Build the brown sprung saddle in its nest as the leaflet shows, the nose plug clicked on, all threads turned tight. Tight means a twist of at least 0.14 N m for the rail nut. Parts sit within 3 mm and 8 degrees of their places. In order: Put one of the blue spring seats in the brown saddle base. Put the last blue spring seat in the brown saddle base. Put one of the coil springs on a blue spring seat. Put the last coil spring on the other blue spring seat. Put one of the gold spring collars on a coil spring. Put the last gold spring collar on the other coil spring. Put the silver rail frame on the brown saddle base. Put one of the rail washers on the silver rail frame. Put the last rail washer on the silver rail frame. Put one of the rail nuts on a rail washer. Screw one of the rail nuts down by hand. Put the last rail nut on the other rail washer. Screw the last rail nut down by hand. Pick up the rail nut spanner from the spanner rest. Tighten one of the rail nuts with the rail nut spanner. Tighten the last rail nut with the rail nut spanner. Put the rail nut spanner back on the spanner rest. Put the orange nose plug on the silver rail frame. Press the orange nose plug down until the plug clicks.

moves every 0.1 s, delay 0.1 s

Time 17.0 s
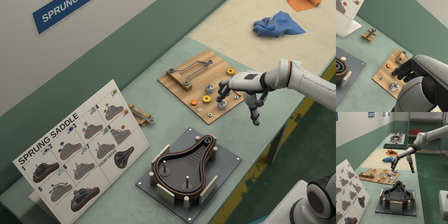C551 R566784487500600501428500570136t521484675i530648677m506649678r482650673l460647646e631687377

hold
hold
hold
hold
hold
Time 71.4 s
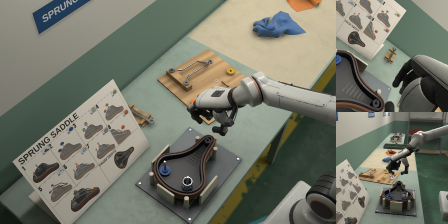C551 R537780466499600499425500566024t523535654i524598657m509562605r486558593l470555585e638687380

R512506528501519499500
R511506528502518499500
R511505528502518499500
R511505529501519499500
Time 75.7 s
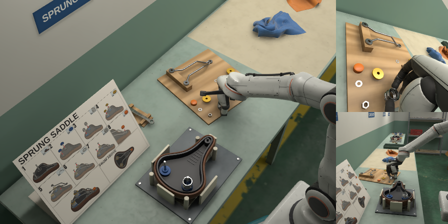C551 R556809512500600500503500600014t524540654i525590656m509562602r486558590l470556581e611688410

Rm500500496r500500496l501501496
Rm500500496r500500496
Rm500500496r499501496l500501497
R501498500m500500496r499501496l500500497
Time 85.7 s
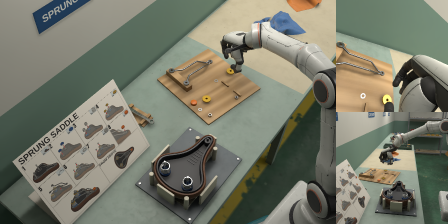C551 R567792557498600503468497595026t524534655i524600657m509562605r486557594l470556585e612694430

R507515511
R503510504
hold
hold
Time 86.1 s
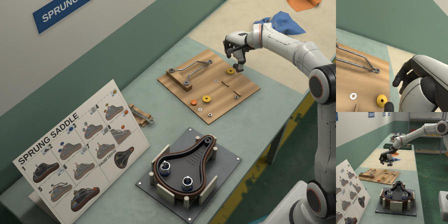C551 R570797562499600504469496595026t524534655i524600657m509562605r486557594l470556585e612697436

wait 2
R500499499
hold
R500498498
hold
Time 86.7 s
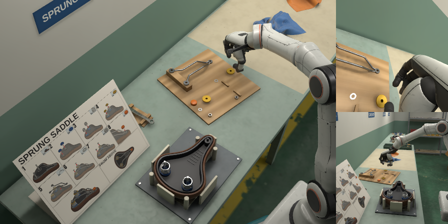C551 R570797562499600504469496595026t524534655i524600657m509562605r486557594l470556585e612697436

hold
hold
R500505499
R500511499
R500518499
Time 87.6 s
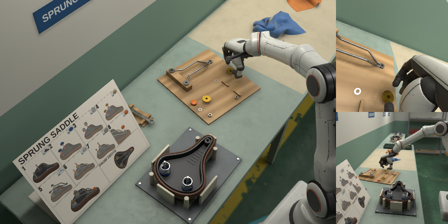C551 R570807562499600504469496595026t524534655i524600657m509562605r486557594l470556585e611699439

R500510499
R501503499
hold
Rt499500500
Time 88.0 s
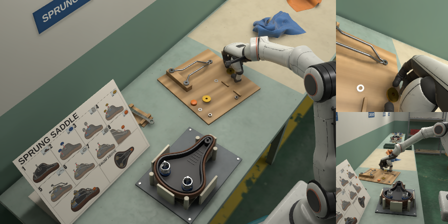C551 R570812562499600504469496595026t524534654i524600657m509562605r486557594l470556585e611700441

hold
Rt500505501i500497500
Rt500507501i500495500
R500500499t500506500i500495500
Ri500495500
Ri501495500
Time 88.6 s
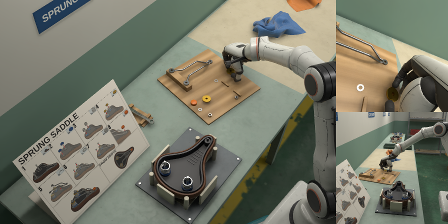C551 R570812561499600504469496595019t524538655i524595657m509562605r486557594l470556585e611700441

Rt500497500i500498500
Rt500499500i500498499r500500499
Rt500502499i500496498m500500496r500500496l500500497
Rt501505499i501495498l501500496
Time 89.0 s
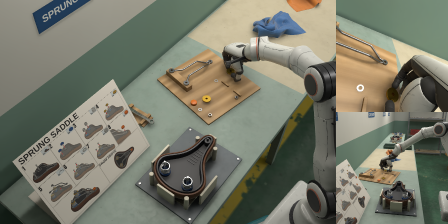C551 R570812562499600504469496595018t524538654i524593657m509562605r486557594l470556585e611700441

Rm500500495r500500496
Rt501507499i501495499m500500495r500500496l501501496
Rr500500496
Rm500500496r500501496l501501497
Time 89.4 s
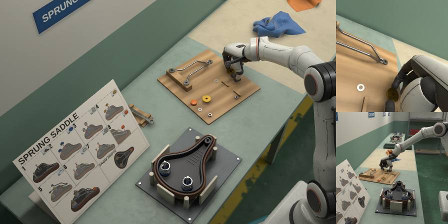C551 R570812561499600504469496595016t524539654i525591656m509562598r486557588l470556579e611700441

R500498500i500494498m500500496r500501496l500501497
R500492500m500500496r499501496l500501497
R500484499i501494498m500500496r499501496l500501497
R500472497t501507498m500501496l500501497
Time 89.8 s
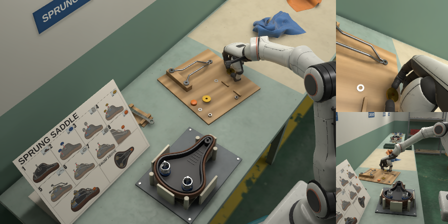C551 R570810562499600504469496595016t524539655i524591656m509562593r486558583l470558575e611699440

R498465492
R494464480500497500500m500502498r500502498l500501498
R489468467500494500500
R485477457500492500500
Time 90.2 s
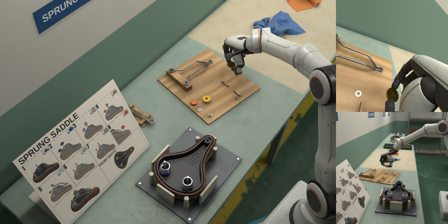C551 R568796556499600505466495594017t524539655i525591657m509564589r486560580l469559572e613693429

R483486451499489500500
R482492449498487500500
R482492448498486500500
R482492448499486501500
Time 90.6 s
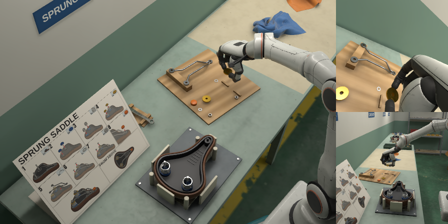C551 R561790538498600505453495588017t524539655i525591657m509564589r486560580l469559572e615689417

R482491448499486501500
R482492449498486500500
R482492450498486500500
R482492449498486501500
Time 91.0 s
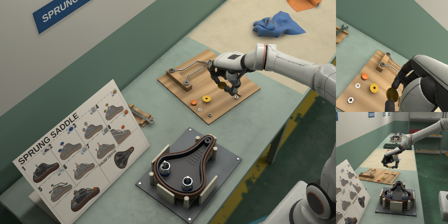C551 R552787513498600505434495575017t524539655i525591657m509564589r486560580l469559572e621685400

R483492449498486501500
R483492450498486500500
R482492449498486500500
R482492449498486501500
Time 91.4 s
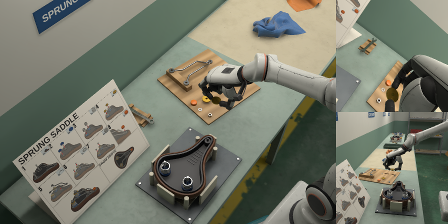C551 R544783491497600504420495560017t524539655i525591657m509564589r486560580l469559572e627685388

R483492450498486501500
R483492450498486500500
R482491449499486500500
R482492449499486500500
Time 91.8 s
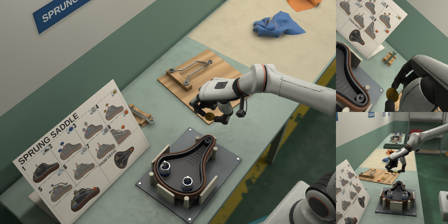C551 R536780469497600503410495542017t524539655i525591657m509564589r486560580l469559572e635687381

R482492449498486501500
R483492450498486501500
R483492450498486500500
R482491450498487500500
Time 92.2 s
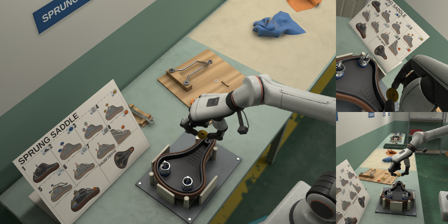C551 R528776447496600503403495523017t524539655i525591657m509564589r486560580l469559572e642688379

R482492450498488501500
R482493450498490501500
R484496453498493500500
R486504462
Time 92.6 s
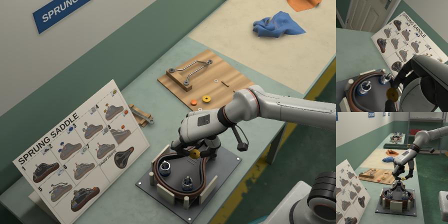C551 R520773426496600502400496507017t524539655i525591657m509564589r486560580l469559572e647689382

R490512472499498501500
R495515484
R498513494
R500508499
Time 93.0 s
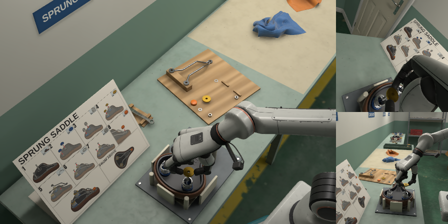C551 R517778415496600501400496504017t524539655i525591657m509564589r486560580l469559572e647688385

hold
hold
hold
hold
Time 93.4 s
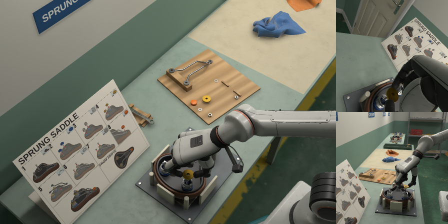C551 R516779415496600501400496504017t524539655i525591657m509564589r486560580l469559572e646688385

R501500501
hold
hold
R500500501
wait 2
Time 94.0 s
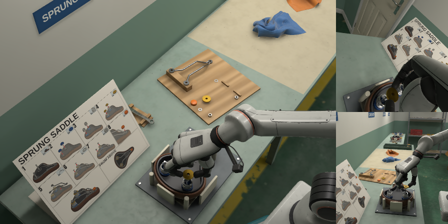C551 R516779415496600501400496504017t524539655i525591657m509564589r486560580l469559572e646688385

R501500500
R501502500
R500504501
R500505501t502507497i501495498r499501500
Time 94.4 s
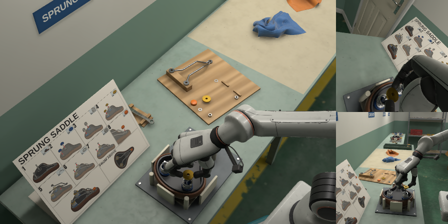C551 R516780415496600501400496504017t524539655i525591657m509564589r486560580l469559572e646688385

R500504501
R501504500
R501504500
R500504500
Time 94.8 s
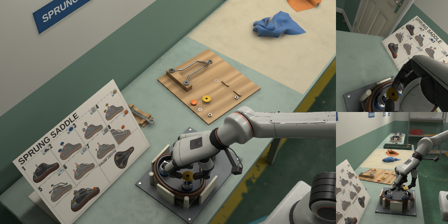C551 R516783416496600501400496504016t525540654i525592657m509564589r485561580l469559572e645688385

R500504500
R501505500
R501505500
R500505500
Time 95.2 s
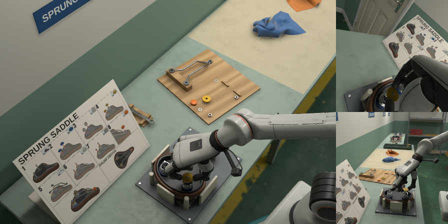C551 R516785415496600501400496504016t525540654i525592657m509564589r485561580l469559572e644688386

R500504500
R501504501
R501504501
R500504501
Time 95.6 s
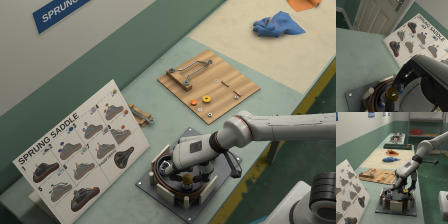C551 R516787416496600501400496504016t525540654i525592657m509564589r485561580l469559572e644688386

R500504500
R501504500
R501503500
hold
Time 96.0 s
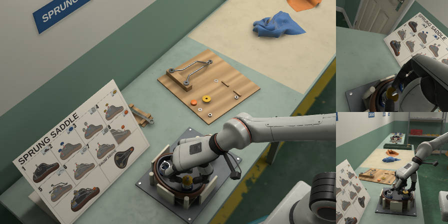C551 R516789415496600501400496504016t525540654i525592657m509564589r485561580l469559572e643687386

Rt500505499i501494498
hold
hold
Rt500503499i500497499
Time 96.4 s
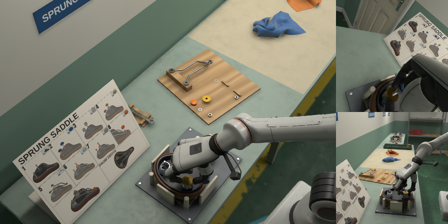C551 R516789415496600501400496504017t525540654i525592657m509564589r485561580l469559572e643687386

Rt500500499i499500500
Rt500499500i500501500
Rt500499500i500502500
Rt500498500i500502500
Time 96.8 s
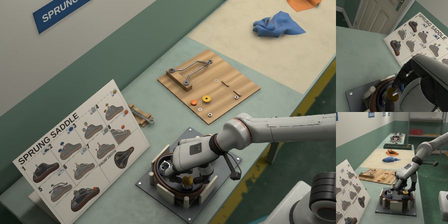C551 R516789415496600501400496504019t524538654i524593657m509564589r485561580l469559572e643687386

Rt500497500i500503499
Rt500497500
Rt500499500i500503500m500498507r500498506l500499502
Rm500497510r500498505l501497508
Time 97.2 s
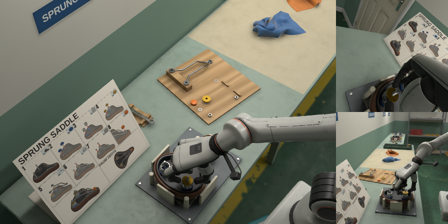C551 R516789415496600501400496504023t524536654i524596656m509564589r485561580l469559572e643687386

Rm500498511r501496506l500498505
Rt499500500m500500508r501499507l501498508
Rm500501506r500499506l501499506
Rr499501505l501499505
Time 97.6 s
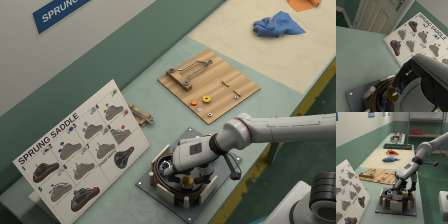C551 R516789415496600501400496504023t524536654i524598657m509562603r486557590l469556582e643687386

Rr500500503
Rm500500501r500500502l501500501
R500496501t500498500i499502499
R501488501
R501477501
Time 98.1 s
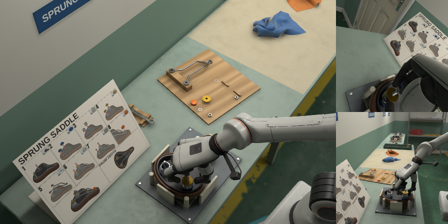C551 R516788416496600501400496504024t523535654i524599656m509562605r486557593l470555584e644688386

R501465503500501500500
R503464513500503500500
R507472528499506500500
R509485541499509499500
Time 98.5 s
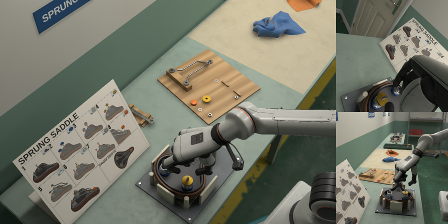C551 R517774419495600501400495507026t523534654i523600656m509562605r486557593l470555584e647689383

R510499548500512499500
R511507551501514499500
R512509550501514500500
R512509551501515500500
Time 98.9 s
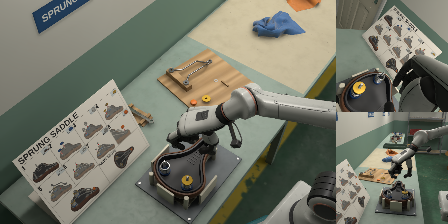C551 R521773437495600500403496523026t523534654i523600656m509562605r486557593l470555584e643688381

R512510551501515499500
R511510551502515499500
R511511551502515500500
R512512550501515500500
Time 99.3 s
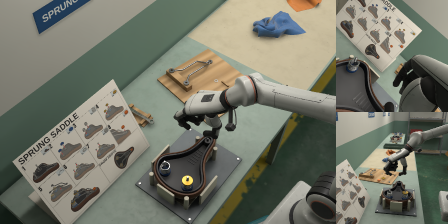C551 R527778462496600501411496546026t523534654i523600656m509562605r486557593l470555584e634686384

R512512550501515499500
R511512551502515499500
R511512550502514500500
R512511550502515500500
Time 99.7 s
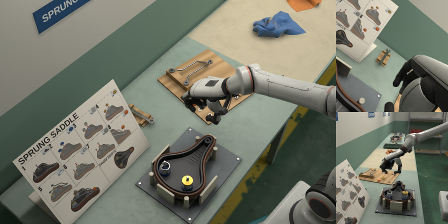C551 R531782481496600501422496563026t523534654i523600656m509562605r486557593l470555584e627685390

R512511551502515499500
R511512551502514499500
R511512551502513500500
R511513548502510500500
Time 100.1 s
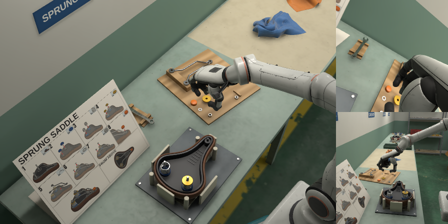C551 R537788506497600502439497579026t523534654i523600656m509562605r486557593l470555584e617686404

R511514542502506500500
R508516531
R505517518
R502513506
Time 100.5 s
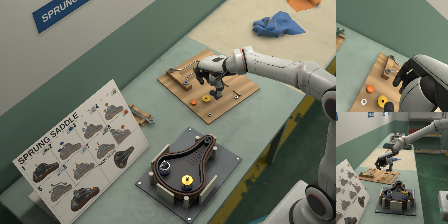C551 R541794521497600502445496583026t523534654i523600656m509562605r486557593l470555584e613688412

R501506501
R501501499501501500500
hold
hold
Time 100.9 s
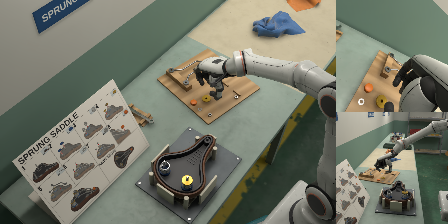C551 R541797523497600504445495584026t523534654i523600656m509562605r486557593l470555584e612689415

R500499500
R500502500
R501507500
R501515499
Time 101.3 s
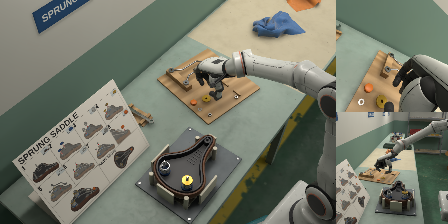C551 R541799523497600504446495584026t523534654i523600656m509562605r486557593l470555584e611689415

R501520499
R501523500
R501522500
R501518499
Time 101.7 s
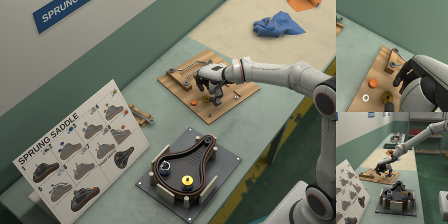C551 R541809523497600504446496584026t523534654i523600656m509562605r486557593l470555584e609690419

R501511499
R500506500
R500502500
Ri500500501
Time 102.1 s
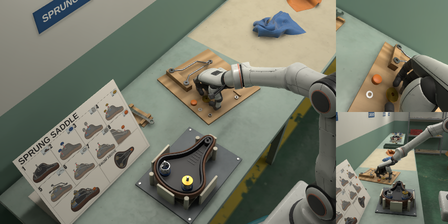C551 R541812523497600504446495584026t523533654i523600656m509562605r486557593l470555584e608691421

Rt500501501
hold
Rt501507501i501495500
hold
Rt501506500i501495500
Ri500495500
R500500500i500495500
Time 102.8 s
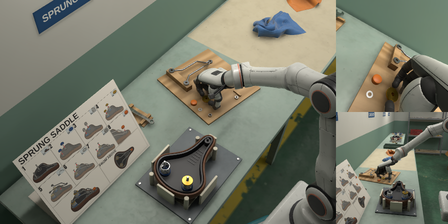C551 R541812523497600504446496584019t524538655i524595657m509562605r486557593l470555584e608691421

Rt500502500i500495500
Rt500499499i500499499
Rt500502499i500497498m500500498r500500499l500500499
R501500499t500504498i501495497m500499495r500500496l500500496
Rt501505499l501501496
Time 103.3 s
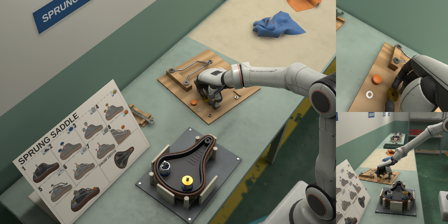C551 R541812523497600504446495584017t524538654i525591656m509562604r486557593l470556584e608691421

Rt501506499i501494499m500500495r500500496l501501496
Rm500500495r500500496l501501496
R500500500t501506499r500501496
Rm500500496r500501496l500501497
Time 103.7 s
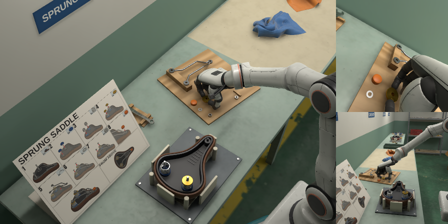C551 R541812523497600504446495584016t524539654i525590657m509561597r486557587l470557578e608691421

Rm500500496r500501496l500501497
hold
Rm500501496r499501497l500501497
hold
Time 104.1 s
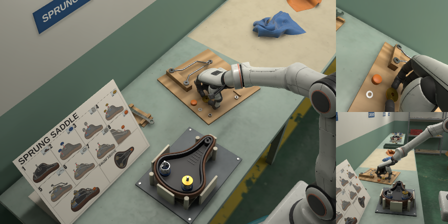C551 R541812523497600504446495584016t524539654i525590657m509561593r486558583l470558575e608691421

Rm500502497r499502498l500501498
hold
hold
R501494499r500502499
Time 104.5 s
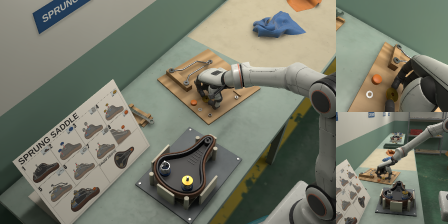C551 R541812523497600504446495584017t524539654i525590657m509564589r485560580l469559573e608691421

R501486499
R500474498
R498467495500499500500
R493463484500496500500
